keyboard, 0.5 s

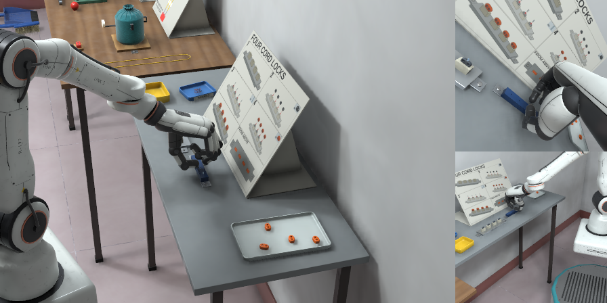R -53 1055 1543, 24 96 -16, 94 -19 28, 0, tips 24 52 154, 26 81 157, 9 61 105, -14 57 93, -31 56 85. Base. Camera 1077, 1 55 84, 100 -1 0

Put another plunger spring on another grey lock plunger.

> f4 w1 thumb 0 5 0 index 0 -5 0
